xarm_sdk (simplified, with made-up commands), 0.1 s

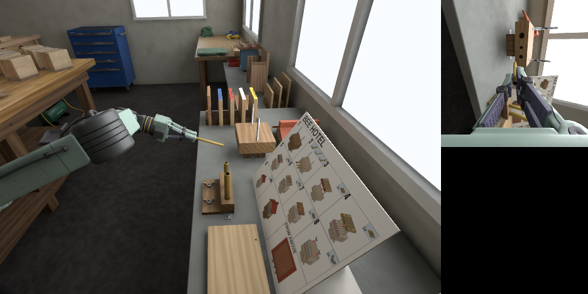R 841 145 116, 82 -45 -35, 31 -17 94, 6. Base. Camera 566 -552 568, 41 72 -56, 86 -51 -2
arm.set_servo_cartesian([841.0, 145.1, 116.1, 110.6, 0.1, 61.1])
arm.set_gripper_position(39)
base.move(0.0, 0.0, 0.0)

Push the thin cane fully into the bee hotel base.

arm.set_servo_cartesian([849.8, 174.2, 88.1, 97.3, 0.1, 61.6])
arm.set_gripper_position(0)
